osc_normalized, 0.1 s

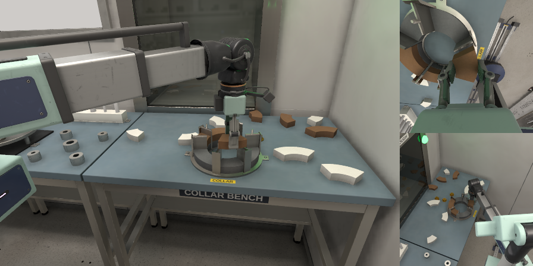R 551 466 868, 0 0 -100, 22 -98 0, 45. Base. Camera 563 -109 1174, -15 88 -45, 99 15 -4

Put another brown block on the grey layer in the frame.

[-0.001, 0.001, -0.087, 0.000, 0.000, 0.000, 0.30, 0.000, 0.000, 0.000]
